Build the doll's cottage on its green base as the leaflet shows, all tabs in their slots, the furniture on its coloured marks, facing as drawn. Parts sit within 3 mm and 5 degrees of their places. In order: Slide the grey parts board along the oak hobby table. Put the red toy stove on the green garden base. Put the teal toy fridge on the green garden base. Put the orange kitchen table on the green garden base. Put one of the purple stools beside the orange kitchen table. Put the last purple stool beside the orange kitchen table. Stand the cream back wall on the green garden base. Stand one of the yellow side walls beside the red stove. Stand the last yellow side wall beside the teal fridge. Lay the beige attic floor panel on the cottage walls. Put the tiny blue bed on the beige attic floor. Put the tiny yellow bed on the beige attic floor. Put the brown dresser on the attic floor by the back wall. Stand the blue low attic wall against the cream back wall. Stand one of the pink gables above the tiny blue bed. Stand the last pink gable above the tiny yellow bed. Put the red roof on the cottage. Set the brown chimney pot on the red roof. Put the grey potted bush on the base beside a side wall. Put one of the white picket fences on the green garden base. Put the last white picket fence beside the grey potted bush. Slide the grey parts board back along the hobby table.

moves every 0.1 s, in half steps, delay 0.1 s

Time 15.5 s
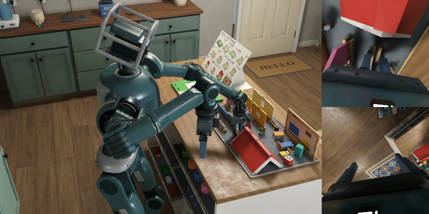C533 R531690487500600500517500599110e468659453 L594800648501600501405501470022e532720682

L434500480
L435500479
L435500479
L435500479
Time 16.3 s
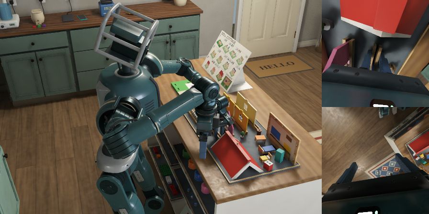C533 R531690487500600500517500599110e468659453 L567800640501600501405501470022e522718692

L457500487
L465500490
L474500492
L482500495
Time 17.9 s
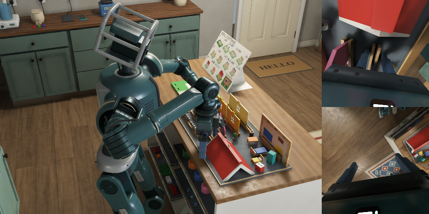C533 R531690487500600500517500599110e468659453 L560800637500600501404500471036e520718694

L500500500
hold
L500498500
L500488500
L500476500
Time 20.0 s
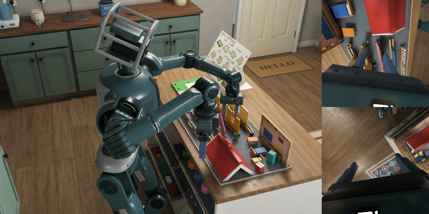C533 R531690487500600500517500599110e468659453 L583761634500600500401500515046e531706688

B500501496
B499503485
B498505469
L500500500 B497508453
B496510441
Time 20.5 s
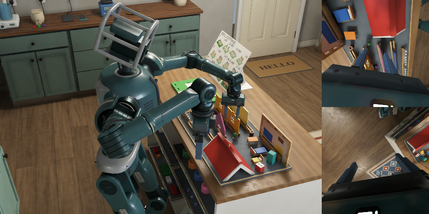C533 R525690484500600500522500597110e457659455 L585761628500600500402500520046e539706684

B496512433
B496513429
B496513428
B497512433
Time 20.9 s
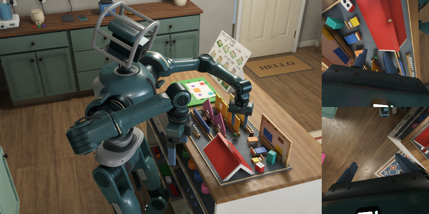C533 R504690478500600500541500591110e431659462 L591761607500600500408500539046e557706670

B497510443
B497508455
B498505470
B499503486
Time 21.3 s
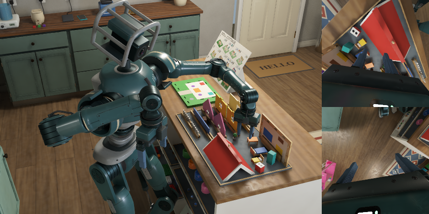C533 R486690475501600500555500584110e414659470 L593761589500600500415500553046e568706659

hold
hold
hold
hold
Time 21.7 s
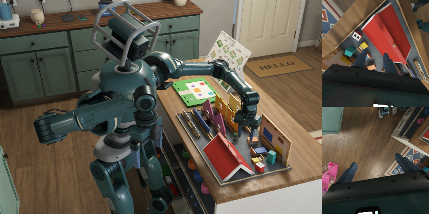C533 R485690475500600500556500583110e413659471 L593761588500600500416500554046e569706658

L510506493500504500500
L522512486500508500500
L539520476500516500500
L553526467500526500500
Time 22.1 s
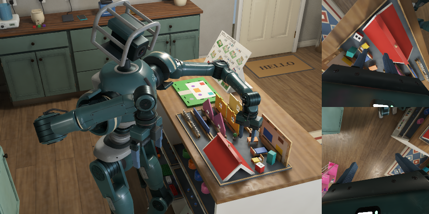C533 R485690475500600500556500583110e413659471 L596763586500600500418500558046e570707654

L558534463500532500500
L556542464501536497500
L548556470501536497500
L538570476499534498500
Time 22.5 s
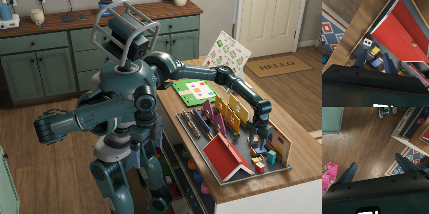C533 R485690475500600500556500583110e413659471 L608771578500600501434500575046e572711642

L522574486499526498500
L512568492499516498500
L505550498
L502532499
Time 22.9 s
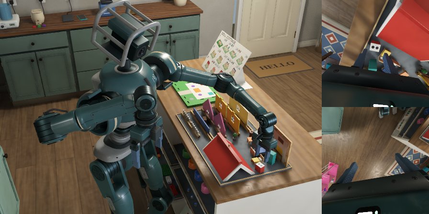C533 R485690475500600500556500583110e413659471 L612786575500600500447500585046e570716636

L500516500
hold
hold
hold
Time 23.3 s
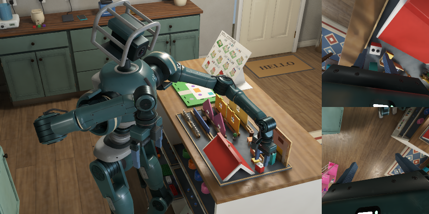C533 R485690475500600500556500583110e413659471 L612788575501600500447500585046e570717635

hold
L499508498500498500500
L497520497500496500500
L496532495498496501500
L497536497
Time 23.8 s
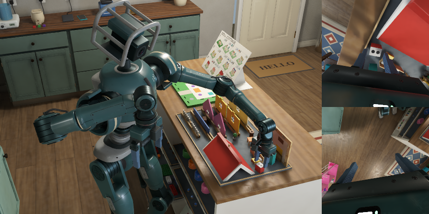C533 R485690475500600500556500583110e413659471 L612792575500600500445500584046e570718634

L499532498500498500500
L500524500
L499512498
hold
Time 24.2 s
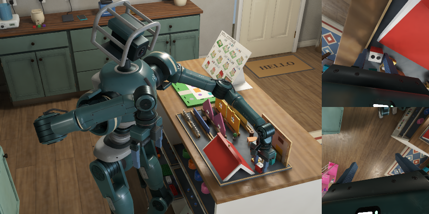C533 R485690475500600500556500583110e413659471 L612797575500600500444500583046e569721633

hold
L500500500500500500460
L500500500500500500460
L500500500500500500460
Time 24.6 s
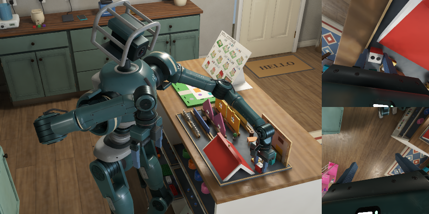C533 R485690475500600500556500583110e413659471 L612797575501600500445500583033e569721633

L500500500500500500466
hold
hold
L500486500
L501468502
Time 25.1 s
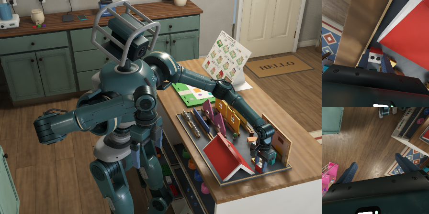C533 R485690475500600500556500583110e413659471 L611796575500600500445500583032e569720633

L500442509500494500500
L496424520500488500500
L491416537498476501500
L489420553499468503500
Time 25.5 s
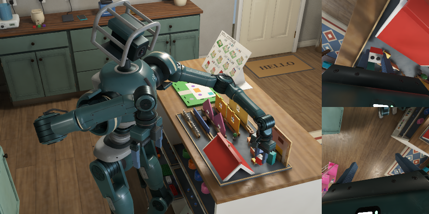C533 R485690475500600500556500583110e413659471 L611782579501600499437501578032e571714642

L487430563501464502500
L486442566501462502500
L484452571501462502500
L485456573501462502500
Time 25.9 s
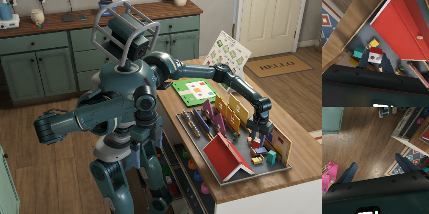C533 R485690475500600500556500583110e413659471 L608769593501600500419501558032e569708657

L484458575500462500500
L483460578500462500500
L483462574501468502500
L485466564501474502500
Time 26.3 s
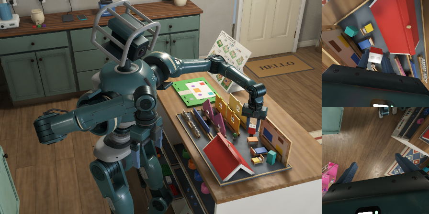C533 R485690475500600500556500583110e413659471 L604759610501600500406501533032e563703672

L490474546501484502500
L494484531500490500500
L496492515
hold
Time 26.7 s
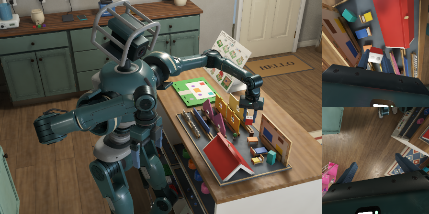C533 R485690475500600500556500583110e413659471 L602756616501600500404501526032e560701678

hold
hold
B498502500
B492507500
B484514500
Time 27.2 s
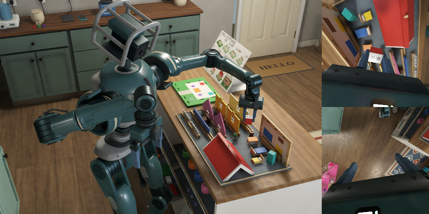C533 R485691476500600500556500583110e413659472 L602756617500600500404500526032e559701679

B475521500
B468526500
B463531500
B460534500
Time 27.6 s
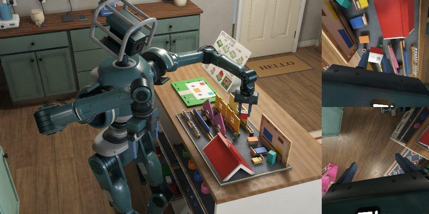C533 R480690492500600500556500583110e408659488 L598756633501600500404501526032e555701695

B460534499
B461533499
B464531500
B468527500
